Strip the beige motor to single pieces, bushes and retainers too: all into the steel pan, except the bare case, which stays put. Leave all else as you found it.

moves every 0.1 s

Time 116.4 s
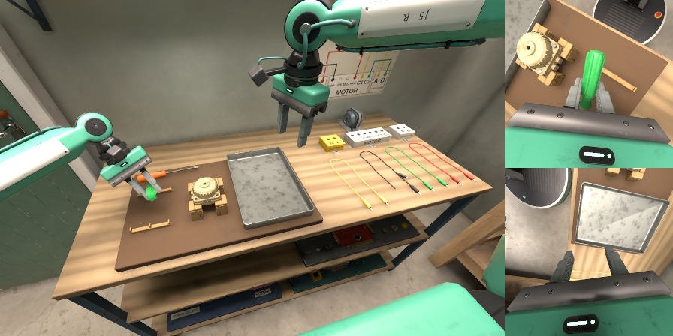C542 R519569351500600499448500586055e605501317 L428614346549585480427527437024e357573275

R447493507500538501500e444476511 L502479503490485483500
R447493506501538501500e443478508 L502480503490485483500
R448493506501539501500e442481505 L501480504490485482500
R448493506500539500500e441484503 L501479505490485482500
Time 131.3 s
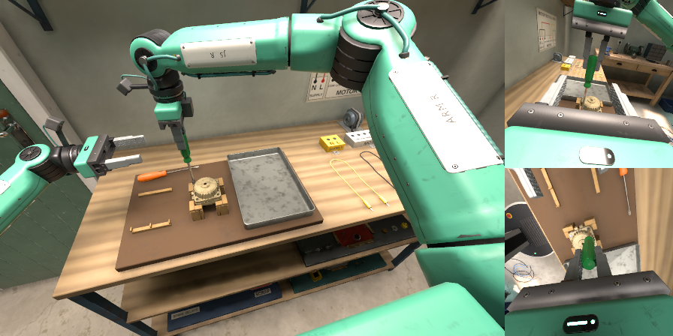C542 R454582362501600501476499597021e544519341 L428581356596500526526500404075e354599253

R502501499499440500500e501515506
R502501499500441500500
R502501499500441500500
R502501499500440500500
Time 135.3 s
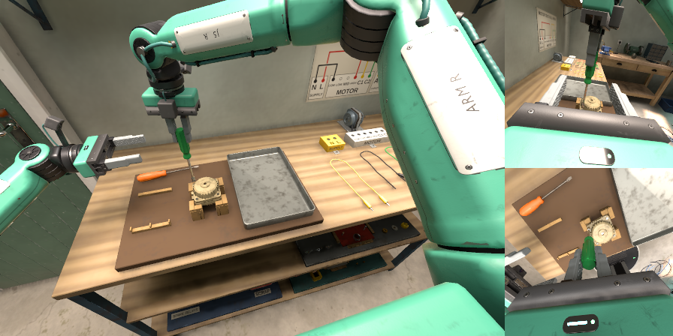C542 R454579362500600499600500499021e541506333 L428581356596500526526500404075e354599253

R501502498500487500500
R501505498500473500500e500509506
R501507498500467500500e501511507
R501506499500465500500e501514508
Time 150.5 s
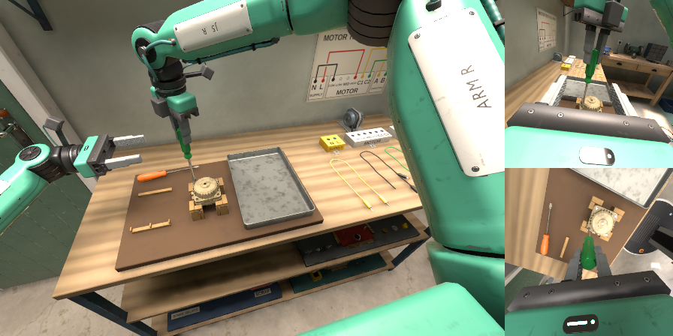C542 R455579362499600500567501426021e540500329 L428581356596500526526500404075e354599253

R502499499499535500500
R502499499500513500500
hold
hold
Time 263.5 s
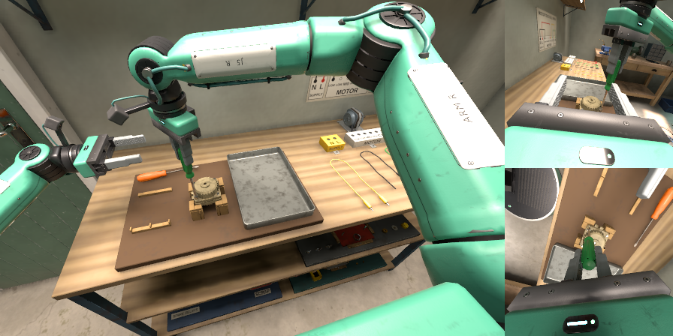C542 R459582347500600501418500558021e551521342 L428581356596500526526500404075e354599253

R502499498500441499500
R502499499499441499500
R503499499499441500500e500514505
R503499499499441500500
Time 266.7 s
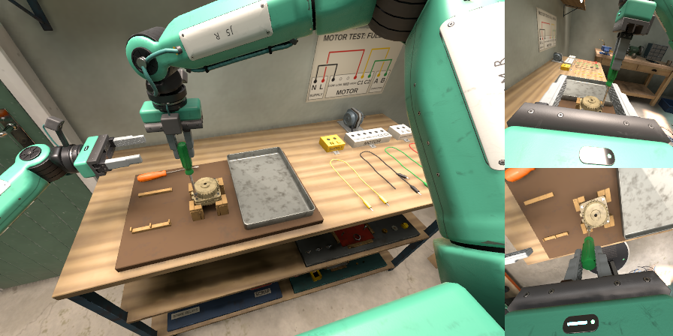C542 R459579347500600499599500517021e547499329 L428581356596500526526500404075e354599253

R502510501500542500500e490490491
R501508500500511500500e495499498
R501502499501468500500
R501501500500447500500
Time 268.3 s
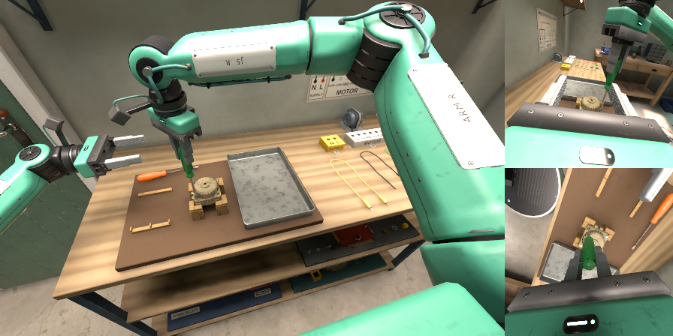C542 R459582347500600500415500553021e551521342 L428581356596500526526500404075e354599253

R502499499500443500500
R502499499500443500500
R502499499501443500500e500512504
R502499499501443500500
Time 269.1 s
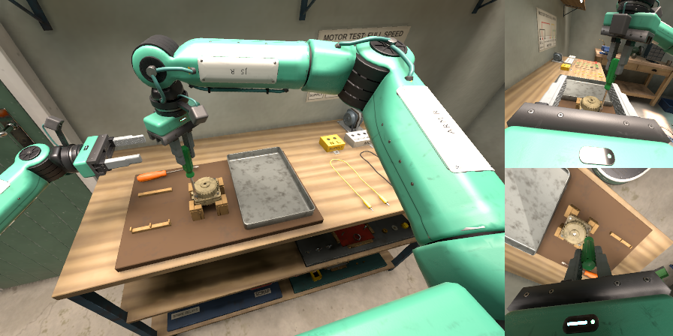C542 R459582347500600500453500411021e552531346 L428581356596500526526500404075e354599253

R501487498500534500500
R501489498500554500500
R501495499500558500500e498486495
R501499499500559500500e498485494
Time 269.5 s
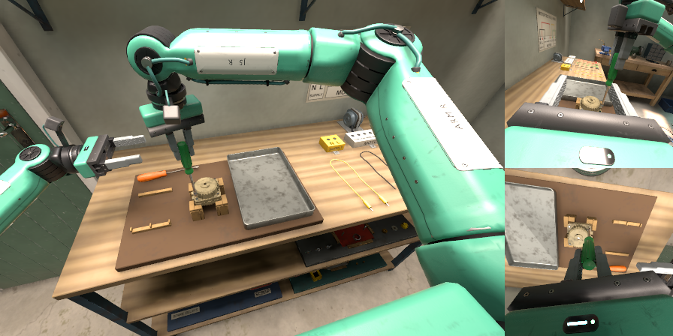C542 R459579347500600500410501457021e552525344 L428581356596500526526500404075e354599253

R500499499500559501500
R500499499500559501500
R501499500500559500500e497487495
R501498500500559500500
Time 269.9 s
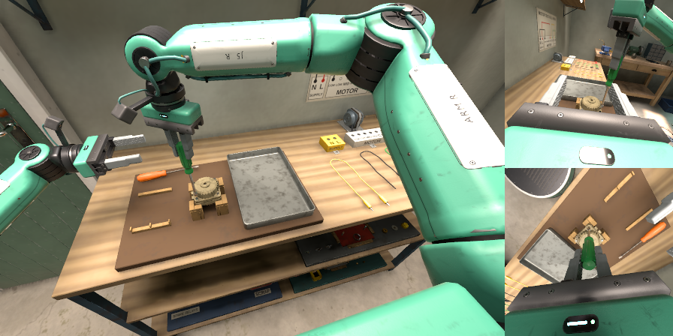C542 R459579347501600500409501542021e551519341 L428581356596500526526500404075e353599253

R500499499500559501500
R501499499500558501500e497486493
R501499500500558501500
R501498500500559500500
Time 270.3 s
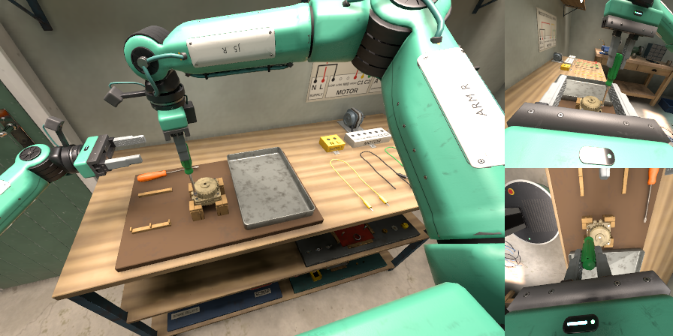C542 R458579347500600500473500596021e550513338 L428581356596500526526500404075e354599253

R502499500500559500500e495484491
R502499500500559501500
R502499500500559501500
R502499500500559500500e493483488
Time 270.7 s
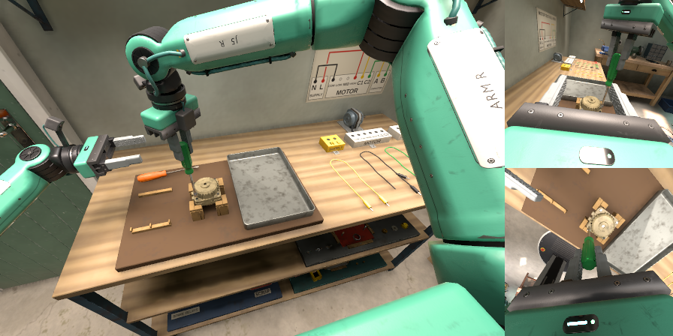C542 R459579347500600500557500582021e549506334 L428581356596500526526500404075e354599253

R502499500500558500500
R502498499500558500500
R502498499500559501500e491482485
R502498500500559501500
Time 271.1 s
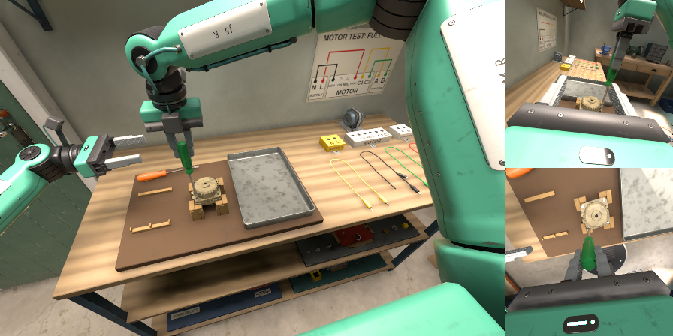C542 R459579347500600499600500510021e546497328 L428581356596500526526500404075e354599253

R502499499500559500500
R503499499500559500500
R503499499500555500500
R502499499500534500500
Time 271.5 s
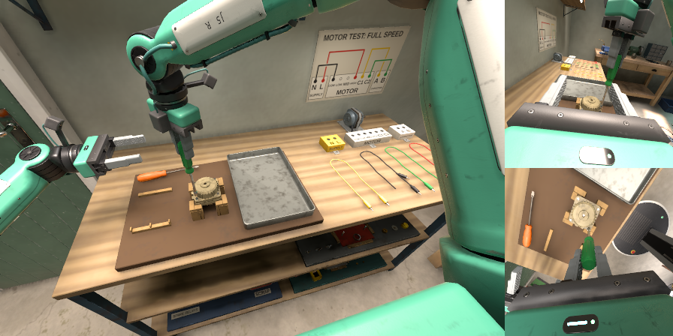C542 R459579347500600500573500432021e542489320 L428581356596500526526500404075e354599253

R501499499500512500500
hold
hold
R501505498500524501500e489494491
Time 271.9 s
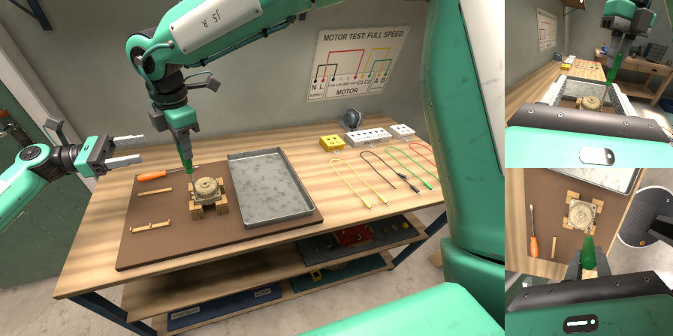C542 R459579347500600500565500424021e541488319 L428581356596500526526500404075e354599253

R501510498500541501500
R501507498500510500500
R501502499500467500500
R502501500500445500500
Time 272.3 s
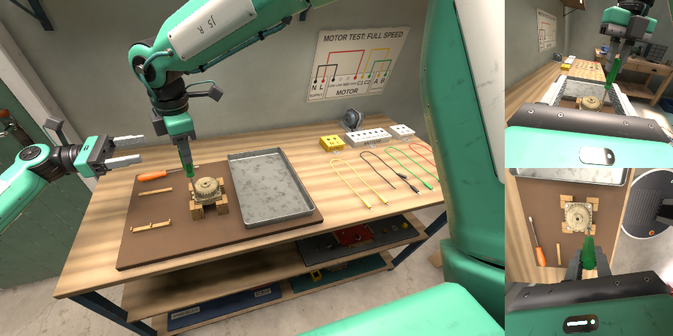C542 R459582347500600500558500418021e540488318 L428581356596499526526500404075e354599254

R501500500500441500500
R500500500500441500500
R500500499500441500500
R500500499500441500500e508522519
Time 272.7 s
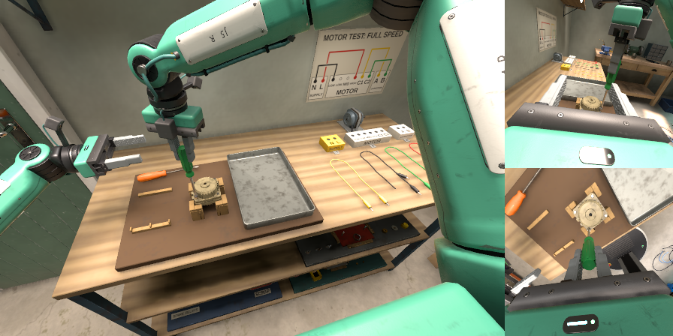C542 R459582347501600500600499491021e545496327 L428581356596500526526500404075e354599253

R500501499500441500500
R501501499499441500500
R501501499499441500500e506522515
R501500498499441500500
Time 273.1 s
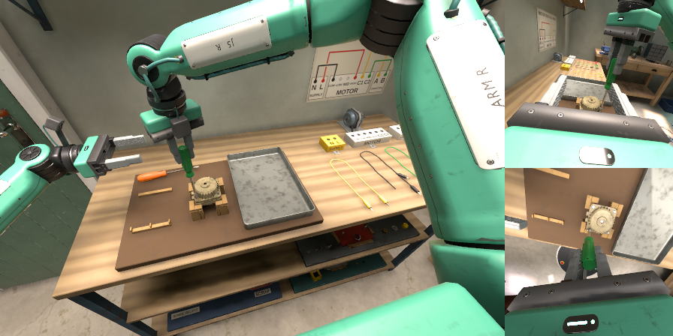C542 R458582347501600500571500571021e548505333 L428581356596500526526500404075e354599253

R501500498500441500500
R501499498500441500500e503520512
R501499498499441500500
R501498498500441500500e502517509
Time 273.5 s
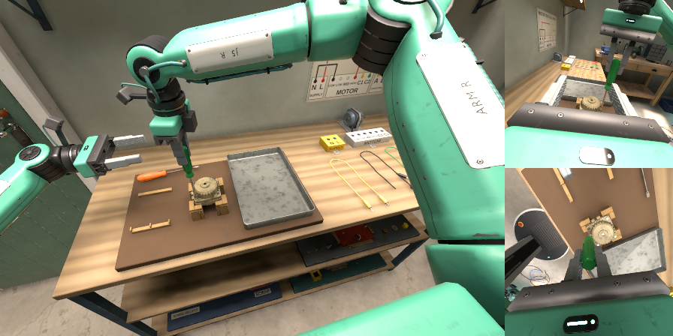C542 R458582347501600500491500600021e549513338 L428581356596500526526500404075e354599253

R501499498500441500500
R502499498500441500500
R502499498499442500500e502517508
R502499499499442500500
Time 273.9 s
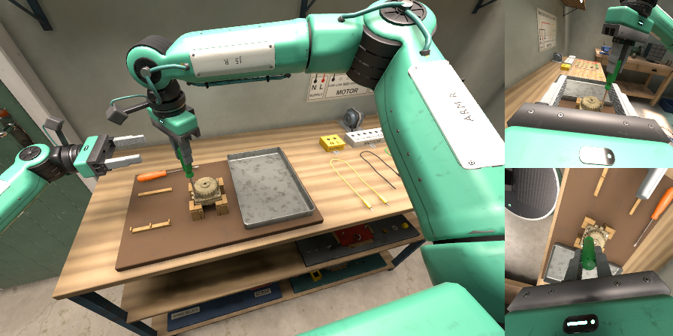C542 R459582347501600501418500558021e551519341 L428581356596500526526500404075e354599253

R502499498499441500500
R502499498500441500500e501514505
R502499499500441500500
R502499499500441500500
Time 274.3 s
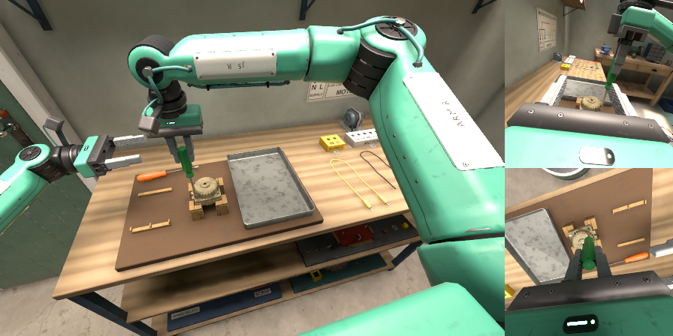C542 R459582347500600501403501475021e551525344 L428581356596500526526500404075e354599253

R502499499500441500500e500514505
R502499500500441500500
R501498500499449500500
R501492499499489500500
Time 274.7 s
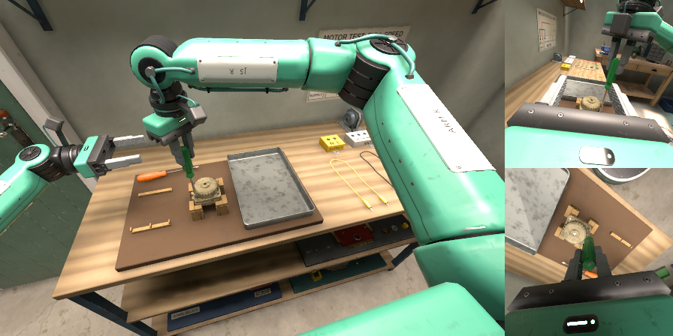C542 R459582347500600500453500412021e552530346 L428581356596500526526500404075e353599253

R501487498500531501500e499487496
R501489498500552501500e499482494
R501495498500557500500
R500499499500557500500
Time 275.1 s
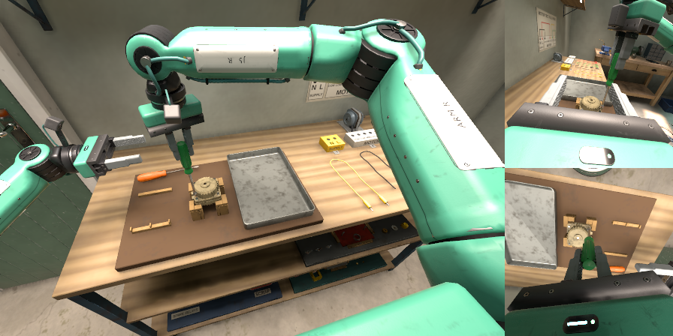C542 R459578347500600500411500455021e551524344 L428581356596500526526500404075e353599253

R500500500500556500500
R501499499500556501500e498488495
R501499499500557501500
R501498499500557501500
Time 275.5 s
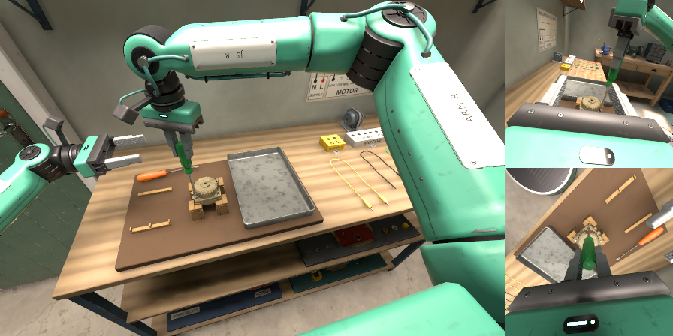C542 R459578347501600501407500536021e551519341 L428581356596500526526500404075e354599253

R500499500500557500500e496486494
R501499500500557500500
R501499500500556501500
R502499499500556501500e497486492
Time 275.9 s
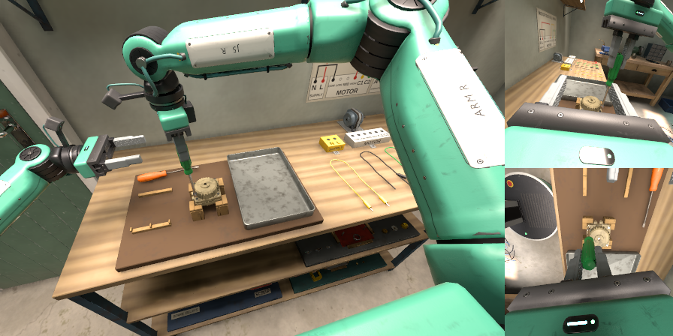C542 R458579347501600500464500593021e550513339 L428581356596499526526500404075e354599253

R502498500500557500500
R501498500500557500500
R501499500500556501500e495485490
R502499500500556501500
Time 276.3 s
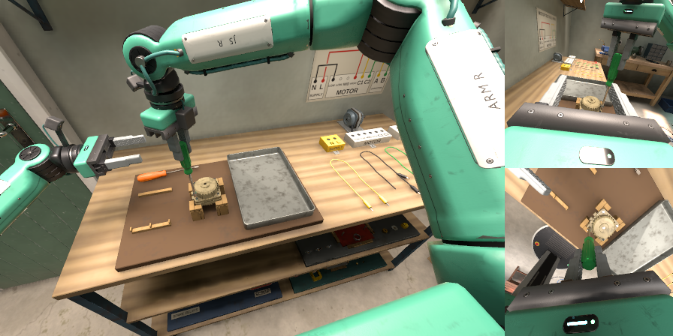C542 R458579347500600500546500589021e549506334 L428581356596500526526500404075e354599253

R502498500500557500500
R502499500500557500500
R502499500500553500500e492483487
R502499499500533500500
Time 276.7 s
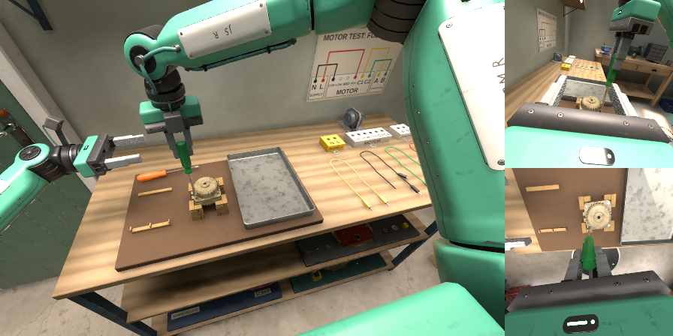C542 R458578347500600499596500527021e546498329 L428581356596500526526500404075e354599253

R502498499500512500500
hold
hold
hold
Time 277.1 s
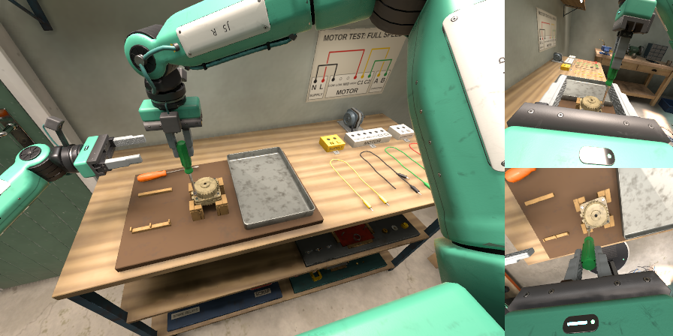C542 R459578347500600499599500517021e546497328 L428581356596500526526500404075e354599253

hold
R502506499500525501500
R502512499500542501500
R501509499500511500500
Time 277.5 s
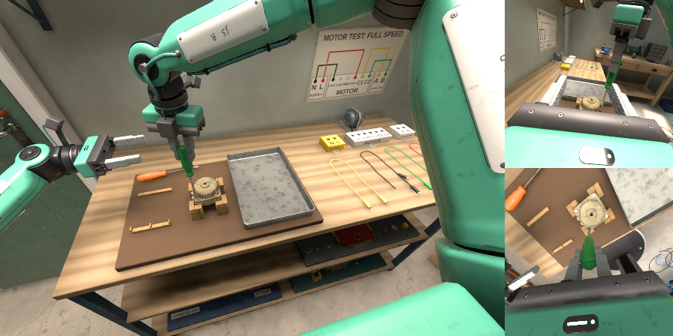C542 R459582347500600499599500483021e545495326 L428581356596500526526500404075e353599253

R501502499501468500500
R501502500500447500500e506520516
R501501500499442500500
R500499499500442500500
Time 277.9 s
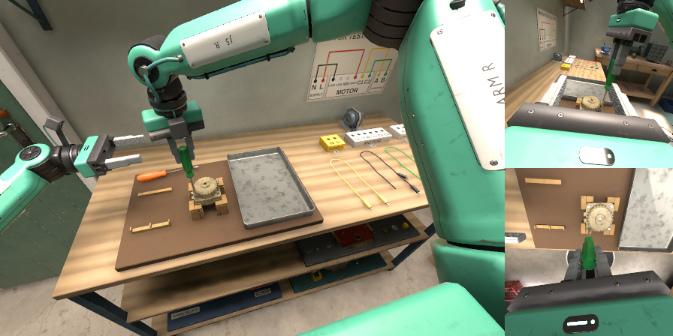C542 R459582347501600499583500555021e546501331 L428581356596500526526500404075e354599253

R501499498500443500500
R501499498500443500500e504519512
R501499498500443500500
R501498498499443500500
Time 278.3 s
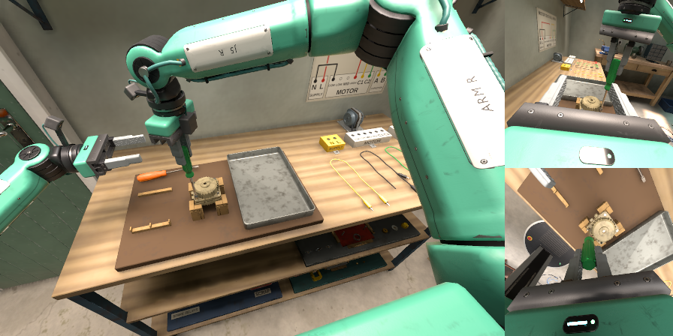C542 R458582347501600500514499599021e549509336 L428581356596500526526500404075e354598253

R501498498499443500500e503519511
R502499498499443500500
R502499498500443500500e502516508
R502499498500443500500
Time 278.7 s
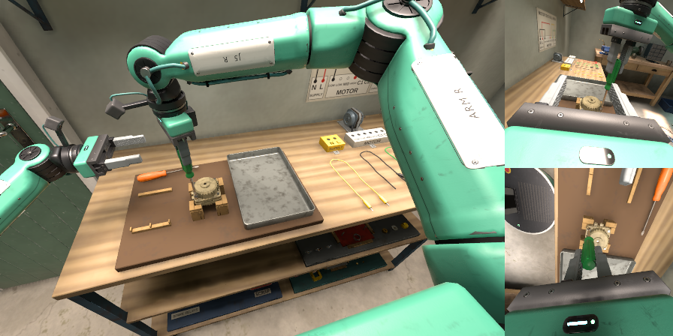C542 R459582347501600501435500576021e550516340 L428581356596500526526500404075e354599253

R502498498499451500500
R501492499499491500500
R501487499499534500500e497486494
R500489498500556500500e496480490
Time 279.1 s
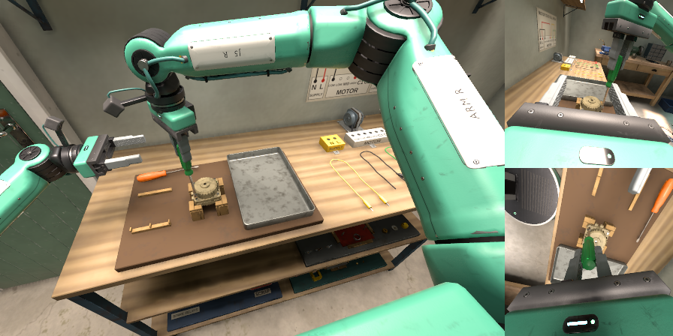C542 R458579347501600500439501580021e550516340 L428581356596500526526500404075e353599253

R501495499500560500500e496482491
R501499501500560501500e496485492
R502499501500560501500
R502499500500560500500
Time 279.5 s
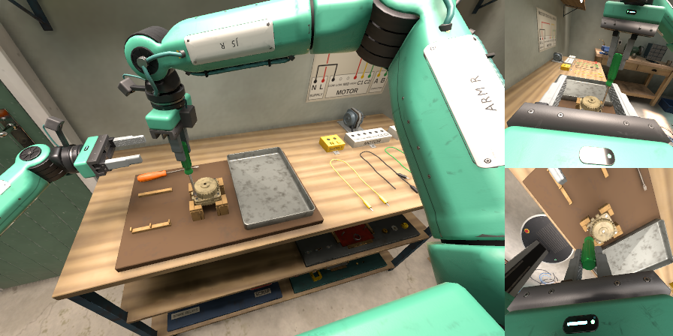C542 R458579347500600499524501597021e549509336 L428581356596500526526500404075e354599253

R501499500500560500500e493482488
R501499500500560500500
R502498500500560500500
R503498499500560500500
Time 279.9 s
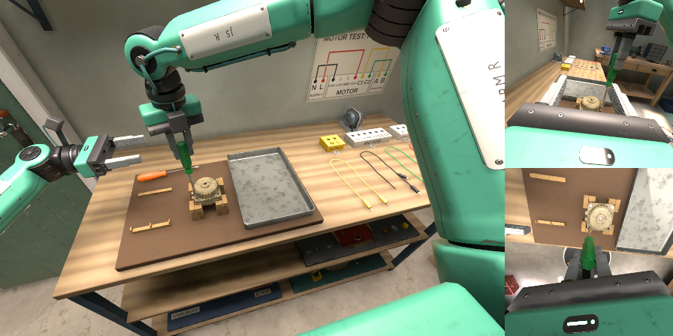C542 R459579347500600499590500543021e547501331 L428581356596499526526500404075e354599253

R503499499500560501500e491481484
R502499499500560501500
R502499499500556500500
R502499500500536500500
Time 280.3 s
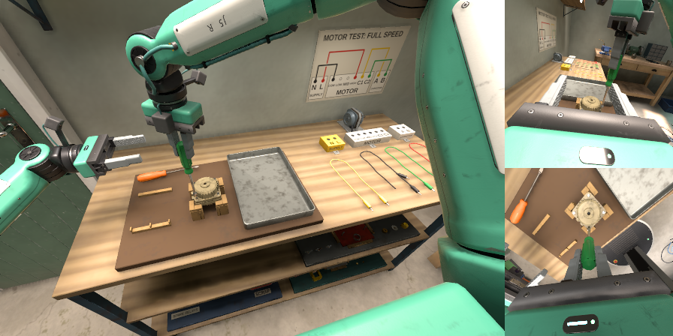C542 R459579347500600499593500462021e544492323 L428581356596499526526500404075e354599253

hold
hold
hold
R502504498500525500500
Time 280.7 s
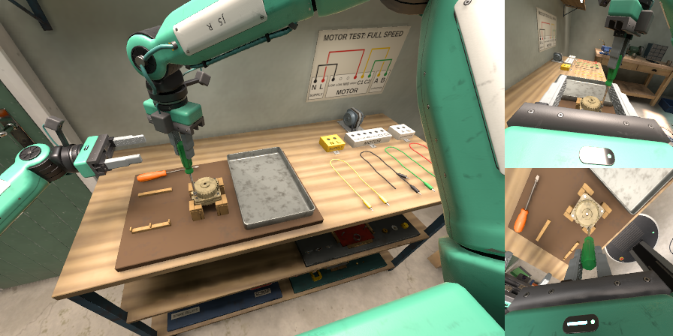C542 R459579347499600499589500455021e543491322 L428581356596500526526500404075e354599253

R502510498500542500500
R502507499500511500500
R501502499500467500500
R501500500500446500500e509519520
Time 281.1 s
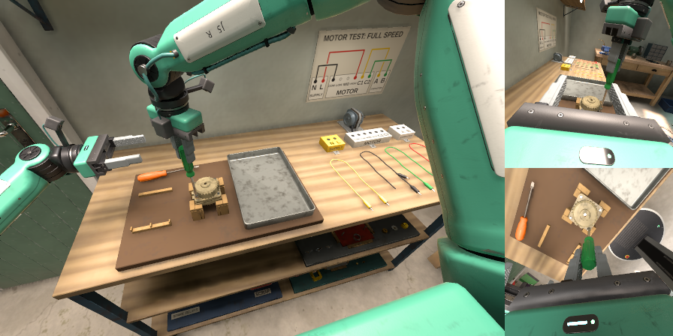C542 R459582347500600500591500458021e542491322 L428581356596500526526500404075e354599253

R501500500500443500500
R501499499500443500500
R501499499500442500500
R501499499500442500500e505521516
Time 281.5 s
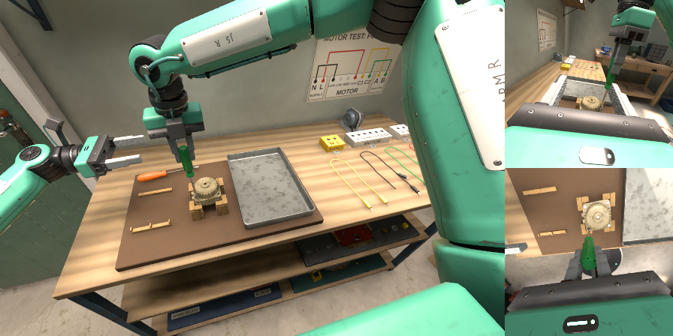C542 R459582347500600500591500541021e547500330 L428581356596500526526500404075e354599253

R501499498500443500500
R501499498500443500500
R501499498500442500500
R501499498499442499500e502519511
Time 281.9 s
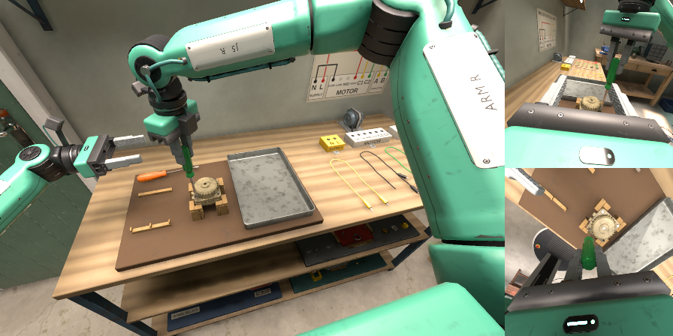C542 R459582347500600500529500596021e549508336 L428581356596500526526500404075e354599253

R501500498500443499500
R501499497500442500500
R502499498500442500500e502518509
R502499498500443499500
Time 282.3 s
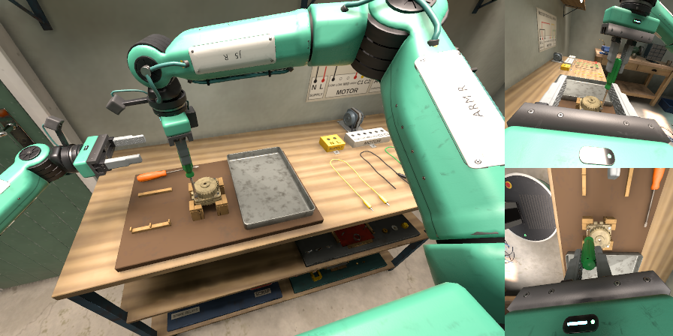C542 R459582347500600501447500585021e550514339 L428581356596500526526500404075e353598253

R502499498500443499500
R502499498500442500500e501517508
R502498499499447500500
R502492499500471500500
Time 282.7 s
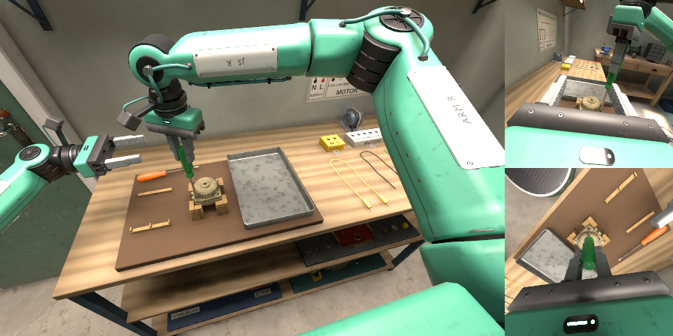C542 R459581347500600500403500524021e551521342 L428581356596500526526500404075e353599253

R501487498500496500500
R501489498
hold
R501499500500501500500
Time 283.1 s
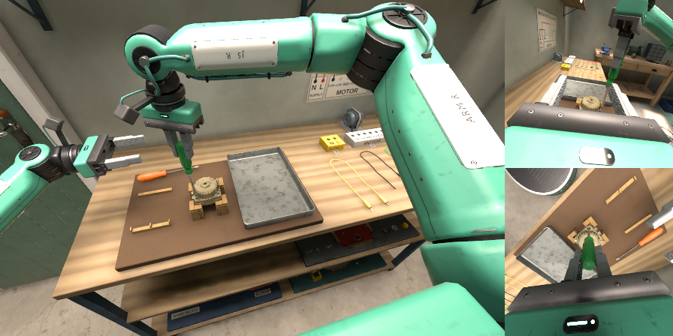C542 R459578346500600501403500526021e552520342 L428581356596500526526500404075e354599253

hold
R501498499500504500500
R501494499500521500500e498492496
R500490500500540500500e496485493
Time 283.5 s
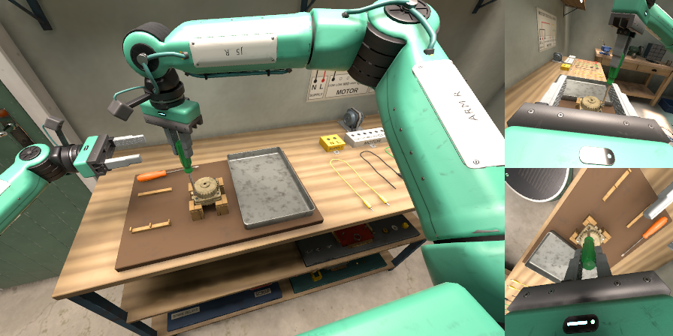C542 R459577347501600500411500546021e551518341 L428581356596500526526500404075e353598253

R496490501500549500500e493486493
R491493502500550500500e487487493
R483496505500550501500e480489492
R476498506500550501500e472492491
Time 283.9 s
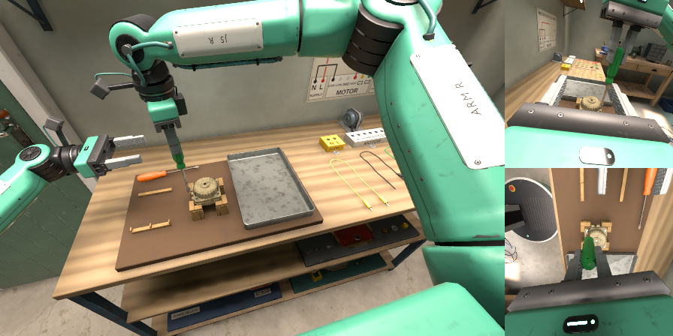C542 R453575348501600500466501594021e546512338 L428581356596500526526500404075e353599253

R470499508500550501500e465495490
R466498509500550501500e460497489
R465498509500550501500e458499488
R465499509501550500500
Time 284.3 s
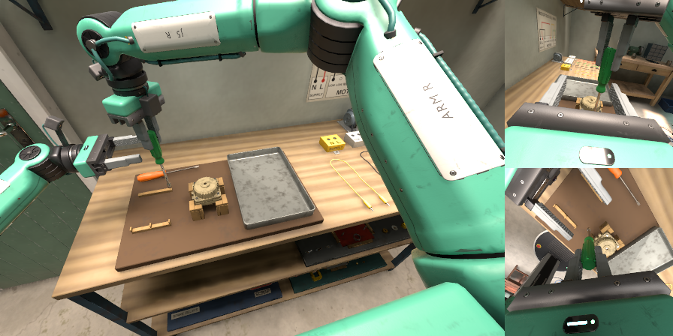C542 R438575353500600499538501592021e530510332 L428581356596500526526500404075e354599253

R469499508501550500500
R473499506501550501500
R481498505500550501500
R489498503500547501500
